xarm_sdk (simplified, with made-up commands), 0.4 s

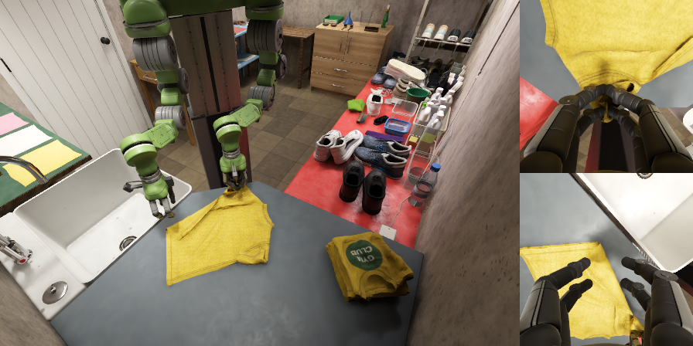R 416 -316 965, 0 0 -100, -99 15 0, 44, tips 19 -30 147, 18 30 147, -18 30 147, -18 -30 147. L 364 -55 922, 1 0 -100, -22 -98 -1, 0, tips 18 4 147, 18 -5 148, -18 -7 146, -18 8 146. Base. Camera 1034 -189 1621, -68 24 -69, 37 93 -5
right.set_servo_cartesian([416.4, -315.6, 964.8, 179.7, -0.1, -98.8])
right.set_gripper_position(296)
right.move_thumb(18.5, -30.1, 146.9)
right.move_index(18.4, 29.9, 146.5)
right.move_middle(-18.4, 29.8, 146.9)
right.move_ring(-18.4, -29.9, 146.8)
left.set_servo_cartesian([364.2, -55.1, 921.8, -179.7, -0.6, -12.5])
left.set_gripper_position(0)
left.move_thumb(18.4, 4.3, 146.7)
left.move_index(18.4, -4.8, 147.5)
left.move_middle(-18.4, -7.4, 145.9)
left.move_ring(-18.4, 8.0, 145.9)
base.move(0.0, 0.0, 0.0)

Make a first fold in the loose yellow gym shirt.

right.set_servo_cartesian([404.2, -310.4, 965.2, 179.6, -0.1, -98.8])
right.set_gripper_position(298)
right.move_thumb(18.5, -30.2, 146.9)
right.move_index(18.4, 29.2, 146.5)
right.move_middle(-18.4, 30.0, 146.8)
right.move_ring(-18.4, -29.2, 146.7)
left.set_servo_cartesian([359.1, -54.2, 896.5, -180.1, -0.4, -12.1])
left.move_thumb(18.4, -23.6, 128.3)
left.move_index(18.4, 35.0, 117.8)
left.move_middle(-18.4, 29.3, 121.1)
left.move_ring(-18.4, -28.8, 121.0)
base.move(-0.1, 0.0, 0.0)
